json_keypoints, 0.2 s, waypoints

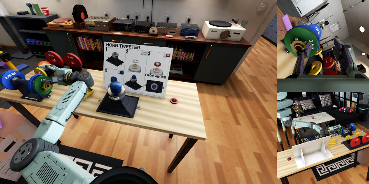R 899 306 968, 49 87 0, 40 -23 89, 66. Base. Camera 234 -24 1350, 69 -21 -70, -30 -96 0
{"arm": {"points": [840.1, 201.2, 968.1, 882.0, 315.5, 930.2, 916.2, 296.0, 1006.4]}, "base": [0.0, 0.0, 0.000]}

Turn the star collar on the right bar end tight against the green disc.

{"arm": {"points": [857.9, 190.6, 946.0, 900.8, 304.5, 908.1, 934.6, 284.9, 984.5]}, "base": [0.0, 0.1, 0.000]}
